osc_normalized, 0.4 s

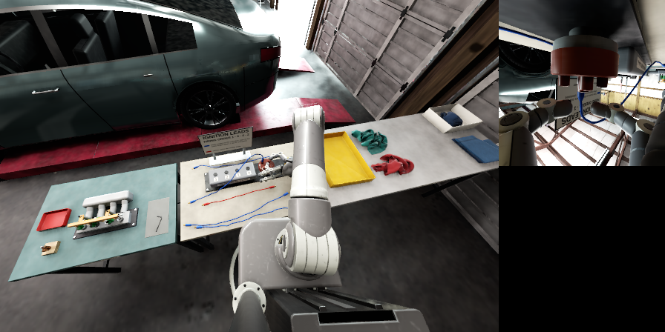R 572 25 849, 48 85 -23, -87 49 0, 26, tips 0 -26 158, 30 125 157, 0 24 160, -30 125 157. Base. Camera 10 155 1685, 54 -2 -84, -3 -100 0

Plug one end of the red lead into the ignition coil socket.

[-0.229, -0.229, 0.068, -0.352, -0.055, 0.068, 0.66, 0.000, 0.000, 0.000, 0.000, 0.000, 0.000, 0.000, 0.000, 0.000, 0.000, 0.000, 0.000, 0.000, 0.000, 0.000]
